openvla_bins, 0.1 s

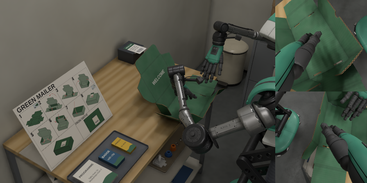R 416 -107 1826, 35 65 67, -61 70 -37, 30, tips 55 104 74, 26 143 97, 4 153 102, -17 145 97, -40 123 85. L 205 75 1678, -8 95 31, -41 25 -88, 28, tips 56 -104 74, 27 -143 96, 4 -150 106, -18 -145 97, -39 -121 88. Base. Camera 1954, -1 -80 -60

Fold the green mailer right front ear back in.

146 131 128 127 130 129 78 128 128 128 128 128 128 128 128 128 128 128 128 128 128 128 129 132 140 125 130 130 74 128 128 128 128 128 128 128 128 128 128 128 128 128 128 128 128 128 128
